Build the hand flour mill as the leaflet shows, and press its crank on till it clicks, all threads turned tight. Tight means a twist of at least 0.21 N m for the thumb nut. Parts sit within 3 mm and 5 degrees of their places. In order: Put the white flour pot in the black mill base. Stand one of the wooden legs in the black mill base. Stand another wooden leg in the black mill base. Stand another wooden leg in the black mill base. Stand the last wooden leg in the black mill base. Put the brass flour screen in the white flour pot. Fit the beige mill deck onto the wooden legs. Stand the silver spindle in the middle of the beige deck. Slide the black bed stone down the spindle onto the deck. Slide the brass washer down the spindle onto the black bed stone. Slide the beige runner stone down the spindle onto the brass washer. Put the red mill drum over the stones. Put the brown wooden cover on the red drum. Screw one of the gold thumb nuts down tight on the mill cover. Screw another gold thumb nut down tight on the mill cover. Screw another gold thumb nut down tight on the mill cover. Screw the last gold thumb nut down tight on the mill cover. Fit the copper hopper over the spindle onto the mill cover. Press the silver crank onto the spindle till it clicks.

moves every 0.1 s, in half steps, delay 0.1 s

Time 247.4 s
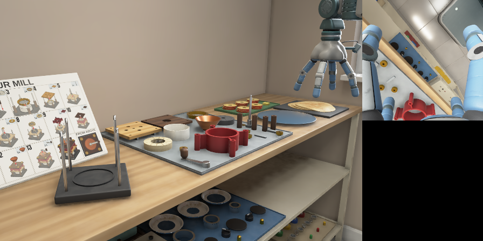C515 R618547524500600500437500422161t500407658i593500658m500593658r407500658e646490458

hold
R500494500
R500480500e500482500
R500464500e500464500
R500452500e500456500
R500450500e500458500
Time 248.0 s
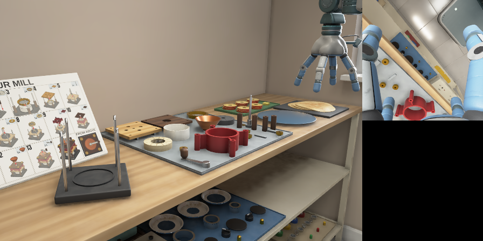C515 R618541524500600500437500422161t500407658i593500658m500593658r407500658e646487458

R500454500e500458500
R500462500e500458500
R500476500e500462498
hold
hold
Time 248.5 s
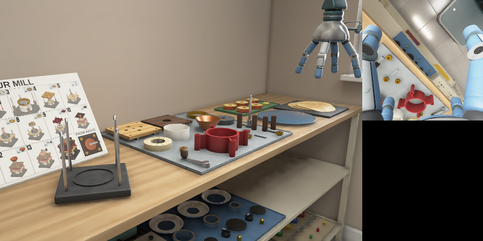C515 R618531524500600500437500422161t500407658i593500658m500593658r407500658e646476458

hold
hold
hold
B501500503
B505500511
B510500525
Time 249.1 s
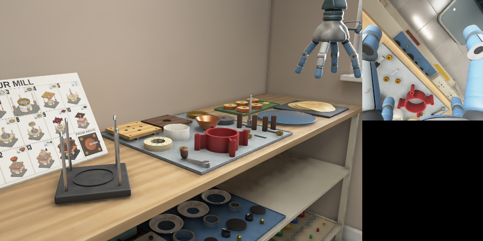C515 R618531524500600500437500422161t500407658i593500658m500593658r407500658e646475458

R496500500 B515501539
B519501551
B523501559
R498500500 B526502566
R496500500 B528502571
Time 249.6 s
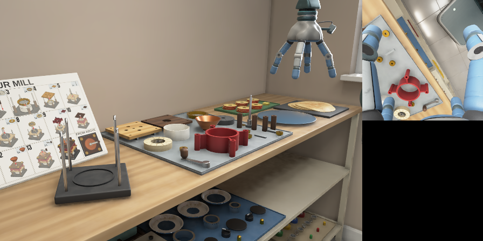C515 R593531522500600500450500413161t500407658i593500658m500593658r407500658e631475461

B529502572
B528502570
B527502568
B525502561
B521501552
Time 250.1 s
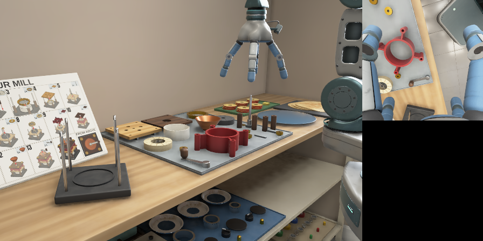C515 R550532508500600500476500403161t500407658i593500658m500593658r407500658e603475461

B517501542
B512501531
R502500502 B507500518
R504500502 B503500503
B505500491
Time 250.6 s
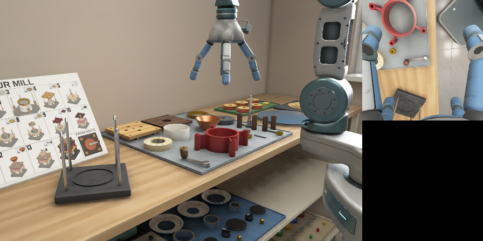C515 R529532496500600500491500400161t500407658i593500658m500593658r407500658e589475457

B510500478
R498502502 B516500465
B521499454
R502500502 B526499444
B530499436
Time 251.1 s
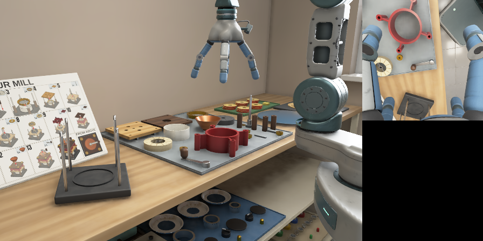C515 R531531506500600500481500402161t500407658i593500658m500593658r407500658e586475462

B533498430
R500500502 B534498424
R502500502 B535497423
B536497424
B535497427
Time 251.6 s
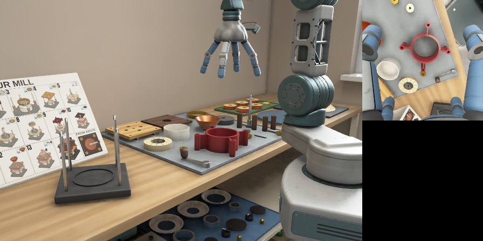C515 R539531532500600500456500410161t500407658i593500658m500593658r407500658e581475474

B532498433
B529498439
B525498447
B521499457
B516499470
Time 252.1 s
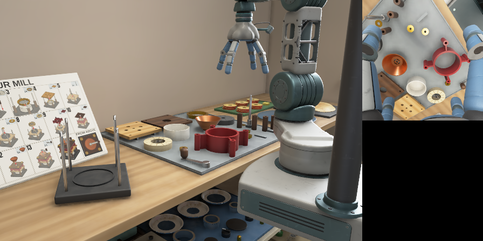C515 R554532554500600500435500424161t500407658i593500658m500593658r407500658e580475487

R498498498 B510499481
hold
R498498498
hold
hold
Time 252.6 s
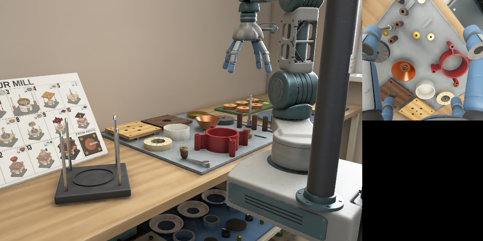C515 R558531559500600500430500429161t500407658i593500658m500593658r407500658e579475491

hold
hold
R488490499500504500500t500506500i494500500m500494500r506500500 B500500500
R474486498500508500500t500512500i488500500m500488500r512500500
R450512498500512500500t500511500
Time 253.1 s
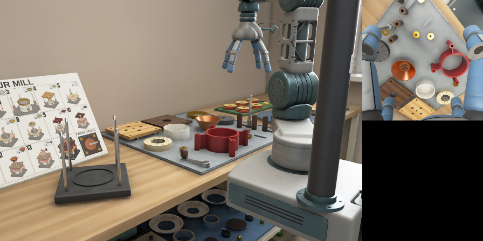C515 R556531559500600500429500429161t500408658i592500658m500592658r408500658e579475491

R432544497500516500500t500511499i489500499m500489499r511500499
R422562496500520500500t500511500i489500500m500489500r511500500
R420566494500522500500t500511500i489500500m500489500r511500500
R422566494500522500500t500504501i495500501m500495501r505500501
R422564496500522500500t500516500i476500500m500476500r524500500
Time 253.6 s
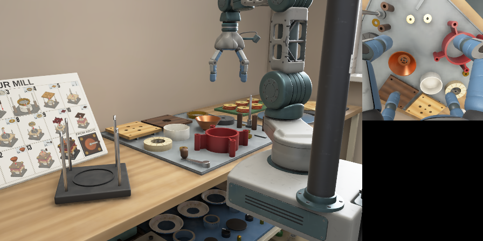C515 R539541558500600500419500442128t500427658i574500658m500574658r426500658e571475493

R420564496500522502500t500503500i496500500m500496500r504500500
R420564496502520502500t500501499i499500499m500499499r501500499
R422566494502520502500
R422566494502522500500
R422564496500522500500
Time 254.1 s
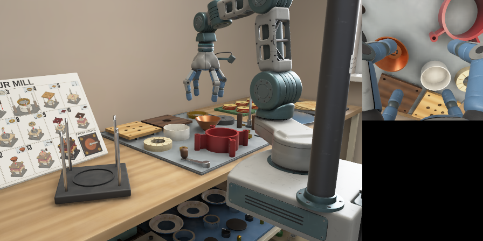C515 R518559556500600500409500459115t500433657i566500658m500566658r434500658e559476500

R422562496500520502500
R426560497500520502500
R434554495502518502500
R448542496502514500500
R466528500502510500500
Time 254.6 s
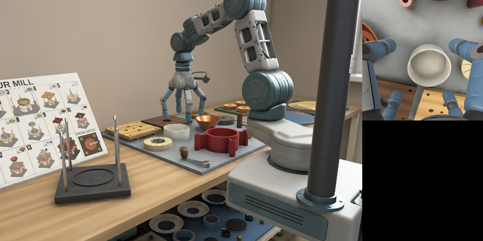C515 R498576555500600500403500477116t500432657i567500658m500567658r433500658e542480507

R484514501
R496504500500500502500
hold
hold
R500520500
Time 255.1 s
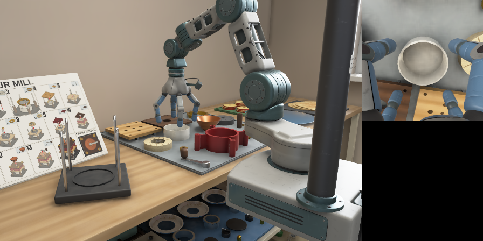C515 R493580555500600500402500482116t500432657i567500658m500567658r433500658e538482509

R500540498
R500548498
R500540498
R500524498
R500508500
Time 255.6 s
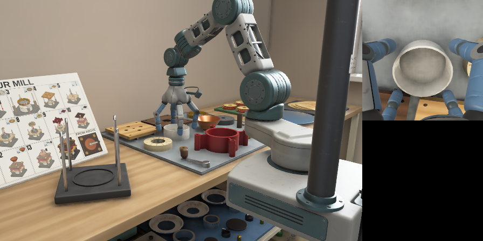C515 R493589555500600500402500482116t500432657i567500658m500567658r433500658e535484512

hold
Rt500505500i495500500m500495500r505500500
hold
Rt500505500i495500500m500495500r505500500
Rt500505500i495500500m500495500r505500500
Rt500505500i495500500m500495500r505500500
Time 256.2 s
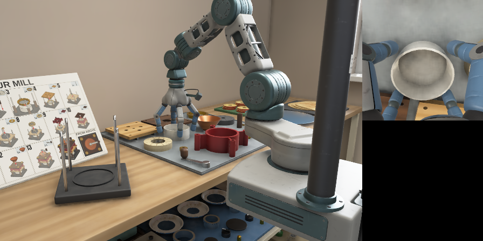C515 R493590555500600500402500482108t500437657i563500658m500563658r437500658e535484512

Rt500505500i495500500m500495500r505500500
Rt500505500i495500500m500495500r505500500
Rt500505500i495500500m500495500r505500500
Rt500500501i495500500m500499500r505500500
Rt500502500i497500500m500496500r503500500
Rt500506499i492500499m500491499r508500499
Rt500510498i487500498m500486498r513500498
Rt500509499i486500498r514500498
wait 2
R500476500
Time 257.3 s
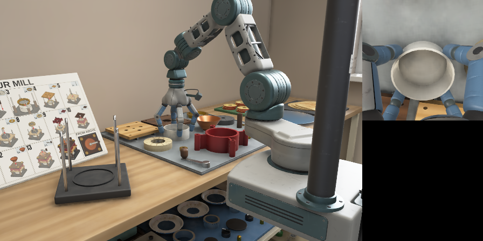C515 R493590555500600500402500482094t500444657i556500657m500557657r444500657e535484512

R500448498
R496422494
R493406485500502500500
R482402469500504500500
R473410452500506500500
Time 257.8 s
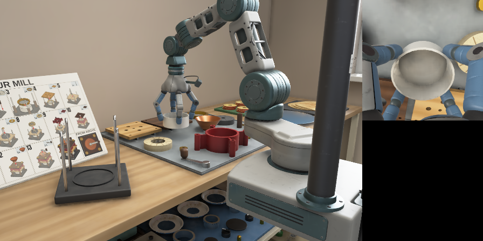C515 R492575553500600500402500482094t500444657i556500657m500557657r444500657e539480506

R463426433500506498500
R455442421498508498500
R450458412498508500500
R448470408500508500500
R448476408500508500500
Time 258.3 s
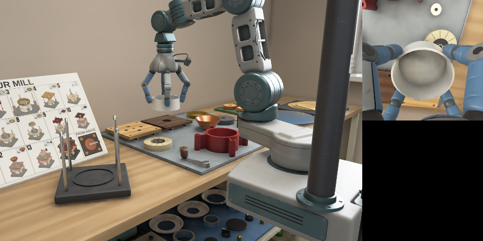C515 R482556535500600500401500489094t500444657i556500657m500557657r444500657e540477494

R448476408498508500500
R448474408498508500500
R449474406500510500500
R449474406500510500500
R450476408498508500500
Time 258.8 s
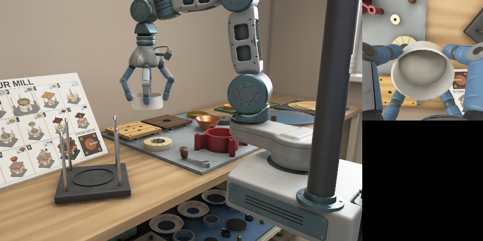C515 R468550510500600501400500497094t500444657i556500657m500557657r444500657e535476484

R450476408498508500500
R448474408500508500500
R449474406500510502500
R449476406500510502500
R448478408498508500500
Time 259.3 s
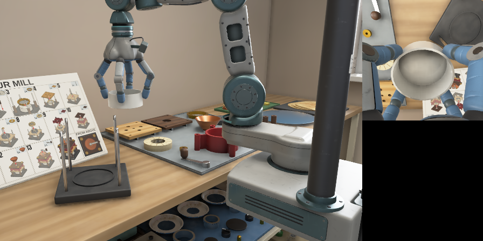C515 R455543485500600500400500506094t500444657i556500657m500557657r444500657e526476475

R448484408498508500500
R450504410500508500500
R454526417500508500500
R463558433500506502500
R475586458500504502500
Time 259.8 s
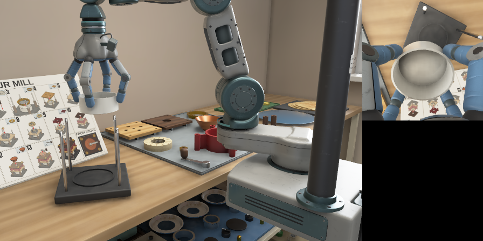C515 R441542460501600500401501514094t500444657i556500657m500557657r444500657e513479465

R489602479
R496606494e479512509
R500602500
R502592504
R502572502
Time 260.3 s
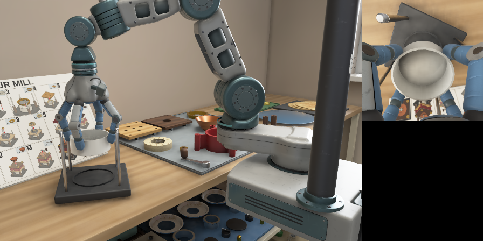C515 R438568454500600501401500516094t500444657i556500657m500557657r444500657e506482463

R502550502
R504524504
R502506502
hold
hold
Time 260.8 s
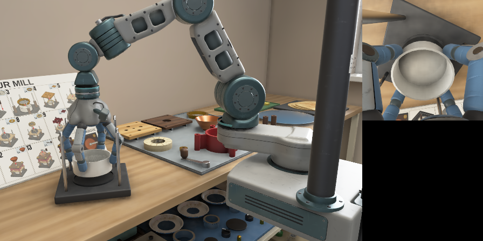C515 R438580454500600500401500516094t500444657i556500657m500557657r444500657e503484463

hold
R502502498
R502508496
R502510496
R502510498
R502510500
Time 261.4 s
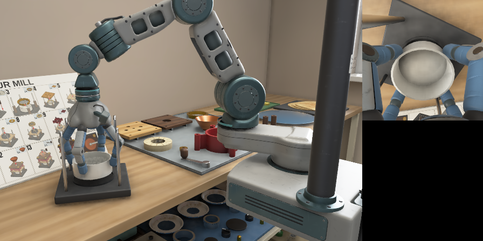C515 R438582454500600500401500516094t500444657i556500657m500557657r444500657e502484463

R500510500
R500508500
R500508500
R500510500
R500510502
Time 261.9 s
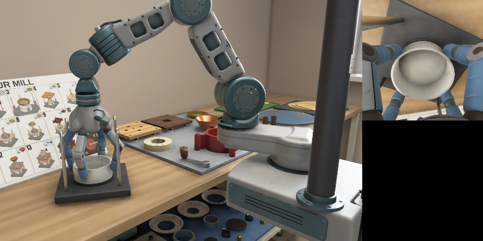C515 R438585454500600500401500516094t500444657i556500657m500557657r444500657e501485463

R502508502
R502504500
R500498500
hold
hold
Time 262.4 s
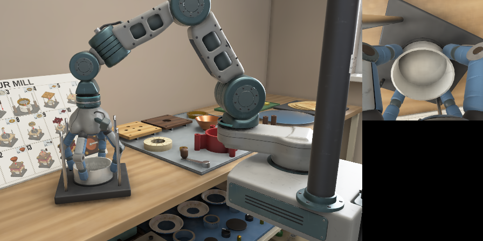C515 R438586454500600500401500516094t500444657i556500657m500557657r444500657e501485463

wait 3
R502500500t500505499i492500499m500492499r508500499
Rt500501500i499500500m500499500r501500500
Rt500498500i502500500m500502500r498500500
Rt500496500i504500500m500504500r496500500
Rt500492500i508500500m500508500r492500500
Rt500489500i510500500m500510500r490500500
Rt500492500m500507500r493500500
Ri504500500
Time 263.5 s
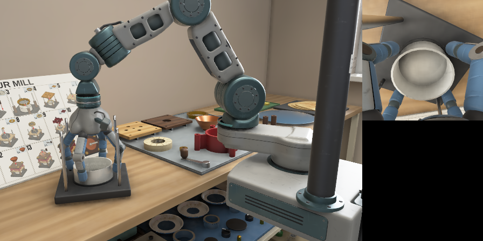C515 R438586454500600500401500516110t500436657i564500657m500564657r436500657e501485463

hold
hold
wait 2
R500476500
R500448500
R500420500
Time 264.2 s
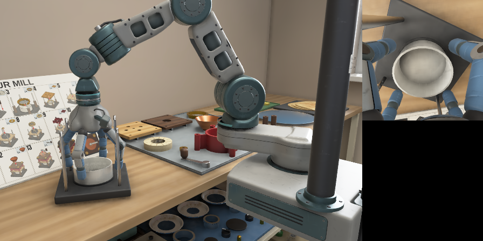C515 R438582454500600500401500516117t500432657i567500657m500567657r433500657e501485463

R500404500
R504394504500502500500
R511392513t500507500i494500500m500494500r506500500
R528402530500504498500t500513500i488500500m500488500r512500500
R545420549500506498500t500513500i488500500m500488500r512500500
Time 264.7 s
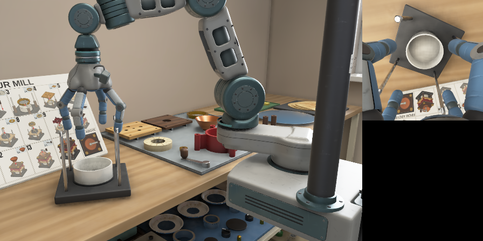C515 R440556456499600500401499517111t500435657i565500657m500565657r435500657e510480464

R559448566500508500500t500512500i488500500m500488500r512500500
R571472577500510500500t500512500i488500500m500488500r512500500
R574492581500512498500t500512500i488500500m500488500r512500500
R574504581500512498500t500512500i488500500m500488500r512500500
R572508581500510498500t500512500i488500500m500488500r512500500
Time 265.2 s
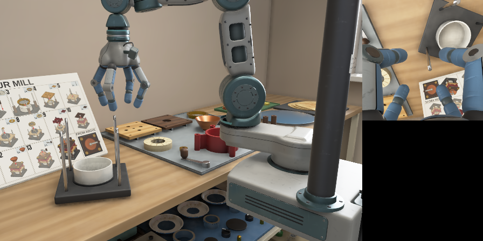C515 R459547477499600500404499527069t500457657i545500658m500545658r455500658e532475473

R574508581500510498500t500512500i488500500m500488500r512500500
R574508581500512498500t500512500i488500500m500488500r512500500
R574508581500512498500t500505500i489500500m500489500r510500500
R574508581500510500500t500504500i495500500m500495500r505500500
R574508581500510500500t500501500
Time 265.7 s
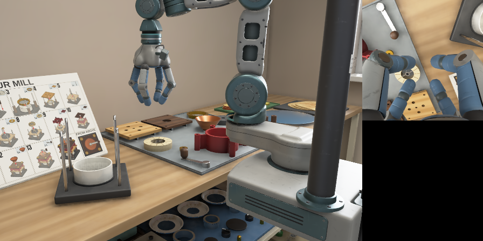C515 R477549497500600500406500535041t500471657i530500658m500530658r470500658e545475478

R574508581502510498500t500505499i495500498m500495498r506500498
R575508579502510498500t500501500i499500500m500499500r501500500
R575508579500512498500t500503499i495500498m500495498r505500498
R574508581500512498500t500498501i501500501m500500501r499500501
R572508581500510500500
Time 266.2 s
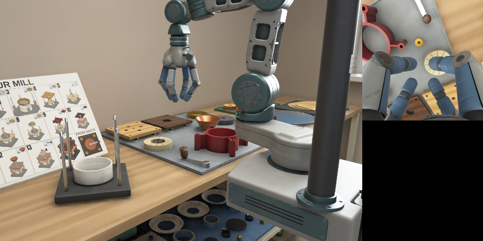C515 R497551518500600499410500545033t500474657i526500657m500526656r474500657e557476480

R572508581502510500500
R574508581502512500500
R574508581500512498500
R574508581500510498500
R574510581502510500500
